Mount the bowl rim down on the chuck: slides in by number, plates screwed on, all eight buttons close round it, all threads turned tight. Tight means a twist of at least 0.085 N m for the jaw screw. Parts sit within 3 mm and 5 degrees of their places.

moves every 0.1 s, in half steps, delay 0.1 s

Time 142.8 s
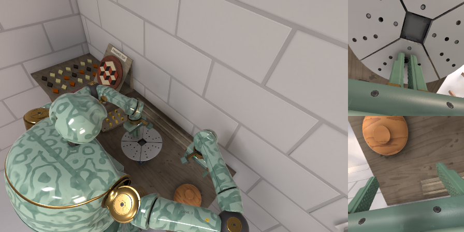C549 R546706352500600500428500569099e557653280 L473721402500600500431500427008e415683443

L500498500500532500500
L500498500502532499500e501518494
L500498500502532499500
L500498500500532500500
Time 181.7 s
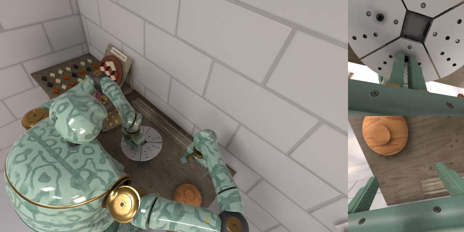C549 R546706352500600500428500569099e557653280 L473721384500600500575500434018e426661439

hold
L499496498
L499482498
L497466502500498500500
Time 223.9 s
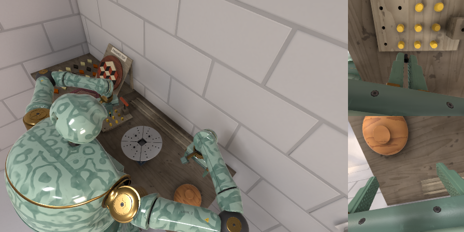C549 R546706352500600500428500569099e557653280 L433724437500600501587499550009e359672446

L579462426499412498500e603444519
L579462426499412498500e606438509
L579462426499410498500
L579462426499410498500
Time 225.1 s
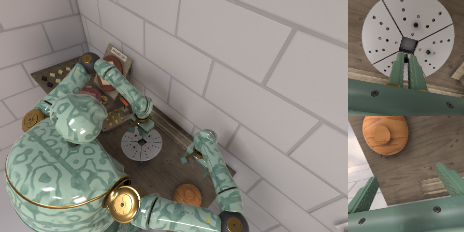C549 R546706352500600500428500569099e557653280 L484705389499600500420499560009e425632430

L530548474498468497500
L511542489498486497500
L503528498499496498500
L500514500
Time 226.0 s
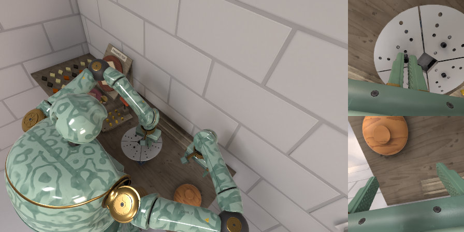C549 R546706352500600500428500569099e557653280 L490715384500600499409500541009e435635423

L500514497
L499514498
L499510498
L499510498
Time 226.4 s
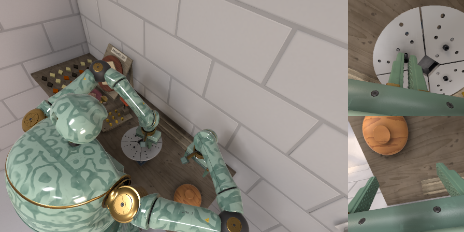C549 R546706352500600500428500569099e557653280 L490718384500600499409500541009e436636423

L500510500
hold
hold
L499498498
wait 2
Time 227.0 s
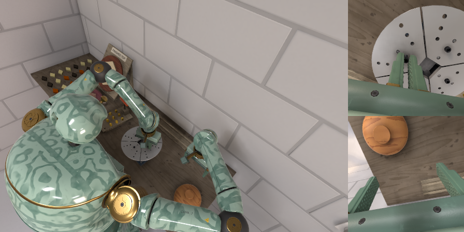C549 R546706352500600500428500569099e557653280 L490719383500600499409500541009e437637423

L500504500
L498508501
L498508501
L498506501500502500500
L500504500500514500500
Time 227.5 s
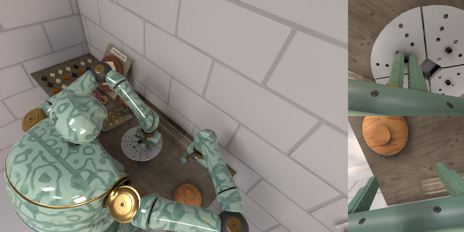C549 R546706352500600500428500569099e557653280 L490721384500600499409500541009e437638424

L500500500500532500500
L500500500500556500500
L500500500500578500500e499538518
L500500500500596500500
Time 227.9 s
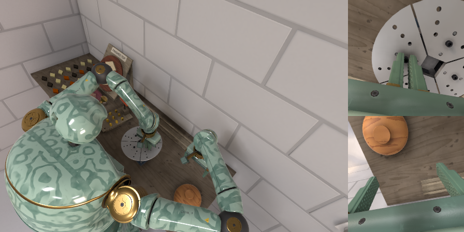C549 R546706352500600500428500569099e557653280 L490721384500600499421500562009e437641425

L500500500500606500500
L499500498499610498500
L500500497499612498500
L500500497500614500500
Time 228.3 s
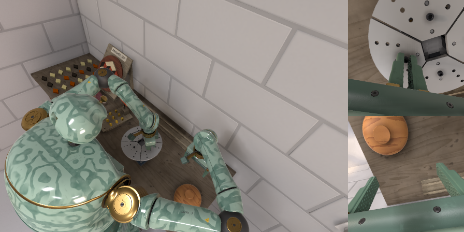C549 R546706352500600500428500569099e557653280 L491721384500600499486500599009e436651429

L500500497500614500500e500554510
L500500497500612500500
L500500497498612501500
L500500497498612501500
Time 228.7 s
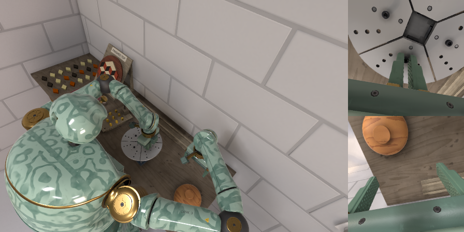C549 R546706352500600500428500569099e557653280 L491721384500600500565500576009e436661431

L500500497499614498500
L500500497499614498500e499552498
L500500497500614500500
L500500497500614500500
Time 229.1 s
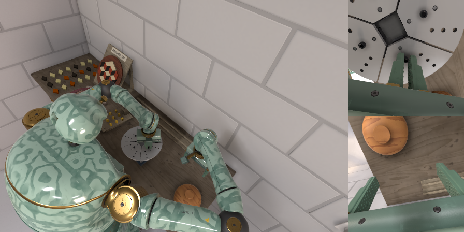C549 R546706352500600500428500569099e557653280 L491721384500600500600500501009e436671432

L499500496499612498500e500550493
L499500496497612500500
L499498498498612501500e503548488
L499498498500614500500
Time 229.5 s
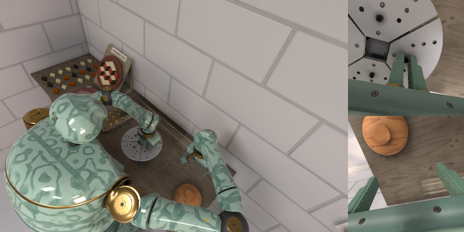C549 R546706352500600500428500569099e557653280 L491721384500600500567500426009e436680430

L500498497500614500500
L499498498500612500500e500516493
L499498498499612498500e499504498
L499498498500612500500e498502501
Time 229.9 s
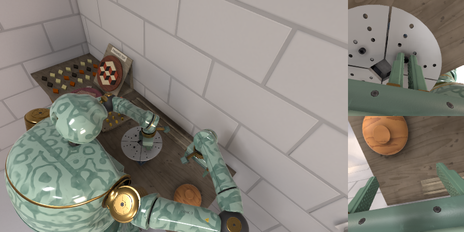C549 R546706352500600500428500569099e557653280 L491721385500600500488500401009e437687428

L499498498500610500500e500500500
L500498500500588500500
L500498500500562500500
L500498500500534500500
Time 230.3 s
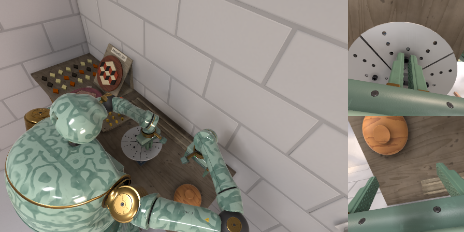C549 R546706352500600500428500569099e557653280 L491721385500600499423500437009e437688427

hold
hold
L499496498502484499510
L499494498500466500500
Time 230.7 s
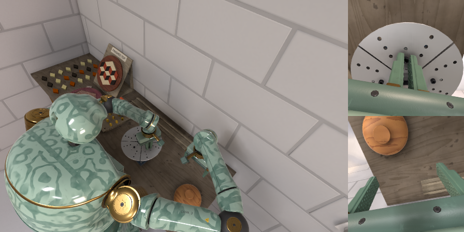C549 R546706352500600500428500569099e557653280 L491721385500600499414500449009e437690427

L499494498500442500500
L499498498500420500500
L500498500500402500500e497466512
L498500501500392500500
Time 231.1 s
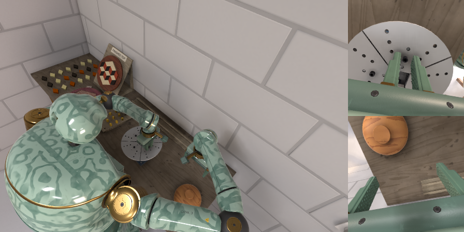C549 R546706352500600500428500569099e557653280 L491721384500600500442500419019e437684429

L497500500500386500500
L499498498502384499500
L500498500500384500500e499458508
L500498500499386498500
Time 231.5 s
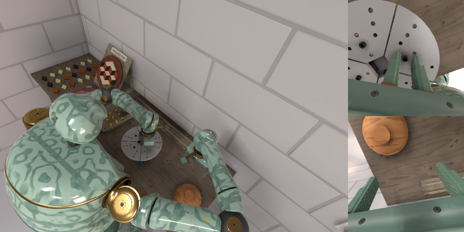C549 R546706352500600500428500569099e557653280 L491721384500600500522500402019e436674431

L498500501500384500500
L497498500500384500500
L499498498500384500500
L499498498500386500500
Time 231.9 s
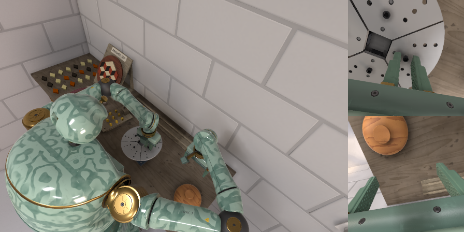C549 R546706352500600500428500569099e557653280 L491721384500600499589500454019e436664432

L499500498500384500500e501462494
L499500498500386500500
L500498500500386500500
L500498500500384500500
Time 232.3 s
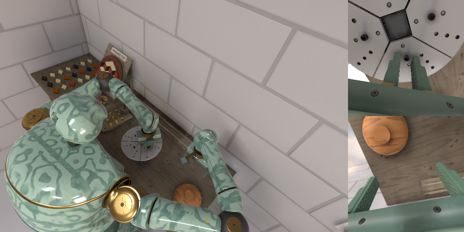C549 R546706352500600500428500569099e557653280 L491721384500600499593500537019e436655431

L500498500500384500500
L497498500500384500500
L497498500500384500500
L499498498500384500500
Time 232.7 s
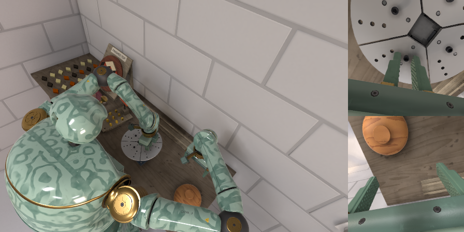C549 R546706352500600500428500569099e557653280 L491721384500600499531501595019e437644427

L500500500502386499500
L500500500500384500500
L498498501500384500500
L498498501500390500500
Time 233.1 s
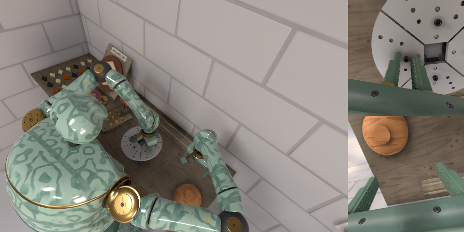C549 R546706352500600500428500569099e557653280 L491721384500600499447500585019e437634421

L499498498500410500500
L499498498500438500490e502486486
L500498500502482499500
L500500500500520500491
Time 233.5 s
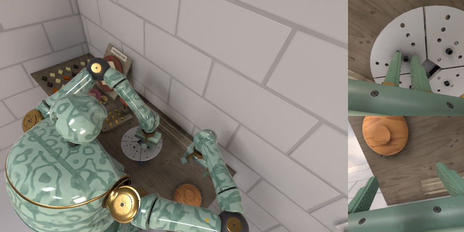C549 R546706352500600500428500569099e557653280 L491721384499600499406500534009e438627415

L500500500500552500500
L499500498500576500500
L499500498500594500500
L499500498498604501500
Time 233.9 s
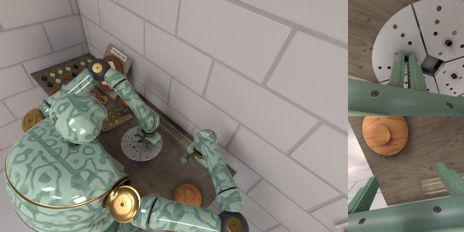C549 R546706352500600500428500569099e557653280 L491721384500600500422500563008e437632419

L499500498498608501500
L499500498497608500500
L500500500499608498500
L500500500500608500500
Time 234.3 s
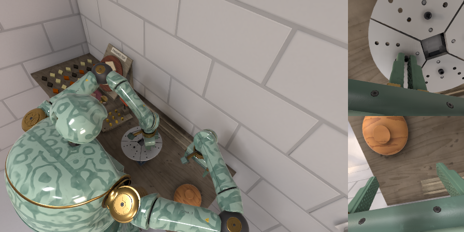C549 R546706352500600500428500569099e557653280 L491721384500600499490501599008e437642426

L499500498500608500500
L500500497500608500500
L499500498500608500500
L499500498498608501500
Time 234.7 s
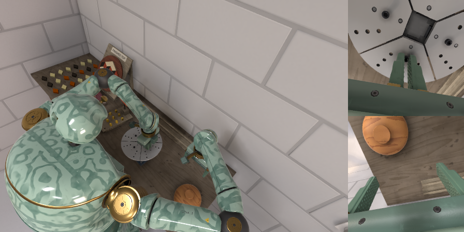C549 R546706352500600500428500569099e557653280 L491721384500600500566500575008e436651430

L499500498498608501500
L499500498500608500500
L499500498499608498500e499552506
L500500497500610500500
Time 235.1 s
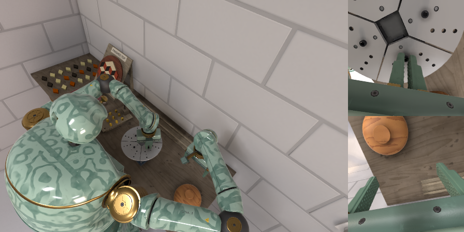C549 R546706352500600500428500569099e557653280 L491721384500600500600500504008e436661431

L500500497500608500500
L499498498500608500500
L499498498498608501500e499548496
L499498498498610501500
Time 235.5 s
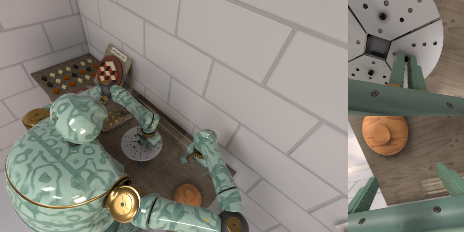C549 R546706352500600500428500569099e557653280 L491721384500600500572500430008e436670432

L499498498499608498500
L499498498499608498500
L499498498500608500500e503544488
L499498498500608500500
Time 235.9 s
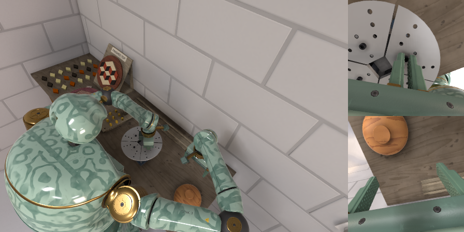C549 R546706352500600500428500569099e557653280 L491721384501600500498500400008e436680430

L499498498500608500500
L499498498500608500500e503522490
L499498498500608500500
L499498498500604500500
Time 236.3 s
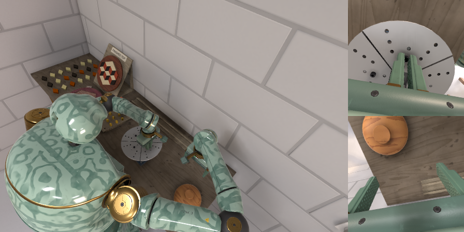C549 R546706352500600500428500569099e557653280 L491721385501600500426500433008e437688428

L500498497500584500500
L500498497500560500500
L499498498500532500500
hold
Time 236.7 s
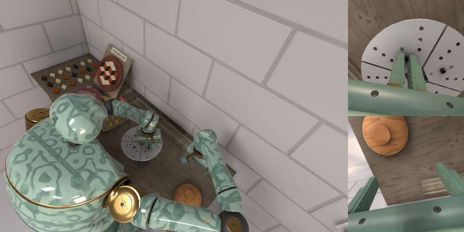C549 R546706352500600500428500569099e557653280 L491721385501600500401501490008e437693425

hold
L499498498500484500511
L499498498500466500500
L500498500500442500500e500486507
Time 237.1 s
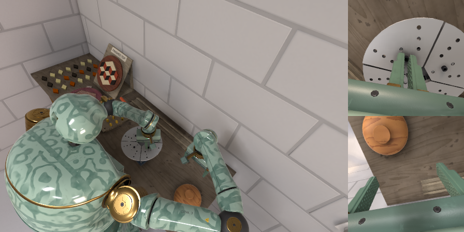C549 R546706352500600500428500569099e557653280 L491721385501600500401501490012e437693425

L500498500500422500500
L499500498500404500500
L498500501500392500500
L498498501499386498500e497462515
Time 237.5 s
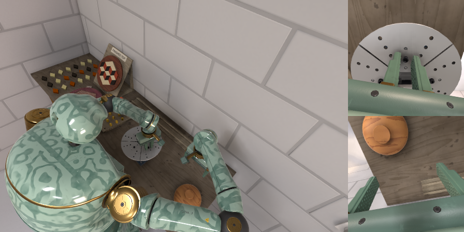C549 R546706352500600500428500569099e557653280 L491721384500600500421500439019e437687428

L500498500499384498500
L499500498500386500500
L500498500500386500500
L498498501500386500500e498458507
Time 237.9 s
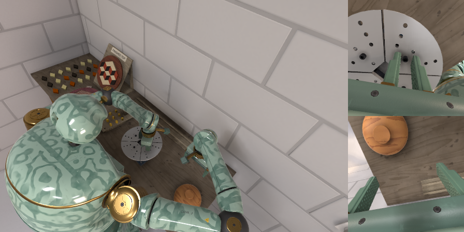C549 R546706352500600500428500569099e557653280 L491721384500600500494500400019e437678431

L497498500500386500500
L499500498500386500500
L499500498500384500500
L500498500500384500500
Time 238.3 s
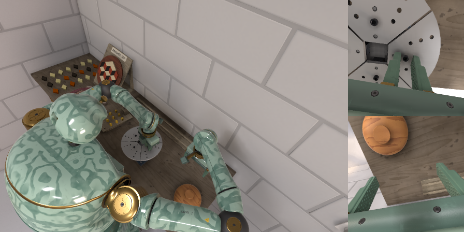C549 R546706352500600500428500569099e557653280 L491721384500600499572500431019e436668432

L498498501500386500500
L497498500500388500500e501460494
L499498498500388500500
L499498498500386500500
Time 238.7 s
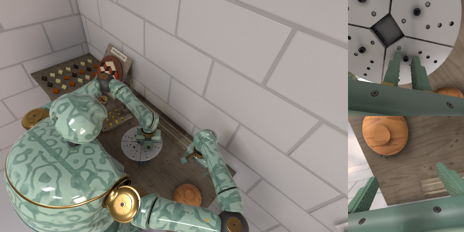C549 R546706352500600500428500569099e557653280 L491721384500600499600500509019e436658431

L500500500500384500500
L500500500500386500500
L500498500500386500500
L497498500500386500500
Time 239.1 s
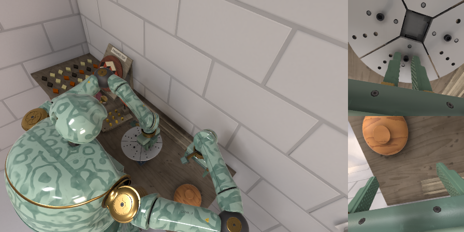C549 R546706352500600500428500569099e557653280 L491721384500600499558501582019e437648428

L497498500500386500500
L499498498500386500500
L500498500500386500500
L498498501502384499500
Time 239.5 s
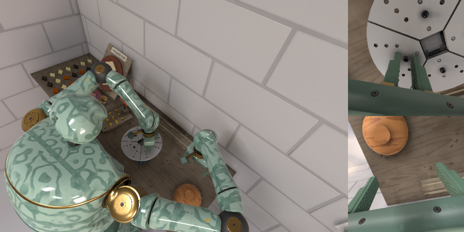C549 R546706352500600500428500569099e557653280 L491721384500600499476501597019e437637423

L497500500502390499500
L499500498500412500500
L500498500500438500490
L500498500500480500500e500500500
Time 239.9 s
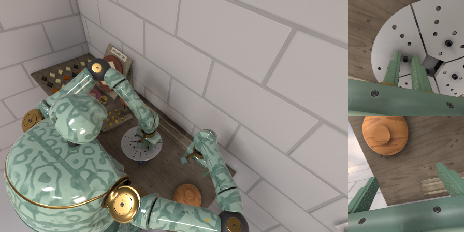C549 R546706352500600500428500569099e557653280 L490721384500600500414500551019e438628416

L500498500500520500481
L499500498498554501500
L499500498500576500500
L499500498500592500500
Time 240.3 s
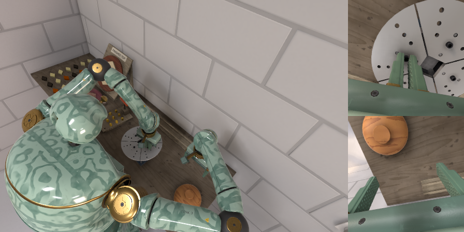C549 R546706352500600500428500569099e557653280 L491721384499600499418500558009e438630418

L499500498498604501500
L499500498498608501500
L499500498499608498500
L499500498499608498500
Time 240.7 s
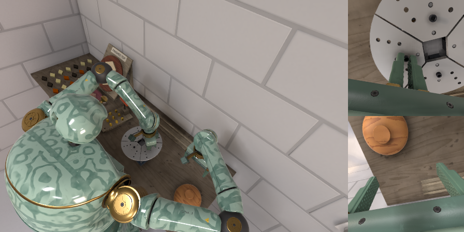C549 R546706352500600500428500569099e557653280 L491721384499600500479500598009e437640424

L499500498498608501500
L500500500498608501500
L500500500500608500500
L499500498500608500500
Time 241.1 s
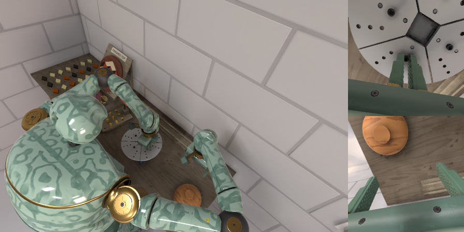C549 R546706352500600500428500569099e557653280 L491721384500600499557501582009e436650429

L499500498500610500500
L500498500500608500500
L500498500500608500500
L499498498500608500500
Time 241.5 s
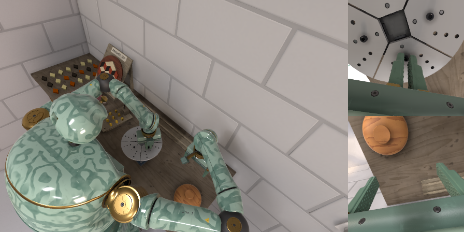C549 R546706352500600500428500569099e557653280 L491721384500600500599500515009e436659431

L499498498499608498500
L499498498499610498500
L499498498500608500500
L500498497500608500500e502548496
